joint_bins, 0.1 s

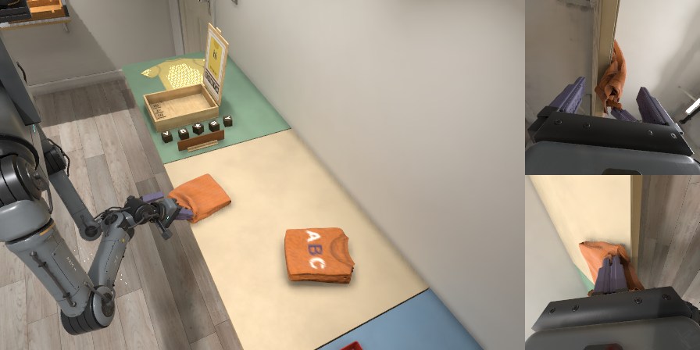R joints 5 29 -67 108 46 -49 -65, 424 -80 840, 76 11 -64, -64 -2 -77, 3. L joints 2 3 -79 43 83 23 -42, 375 48 798, 96 -20 20, -21 -1 98, 92. Torso joints 574. Base. Camera 222 -883 1861, 38 59 -71, 87 -49 5

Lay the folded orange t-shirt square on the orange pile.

128 128 128 128 128 128 128 0 128 127 134 127 123 132 127 249 128 128 128 128
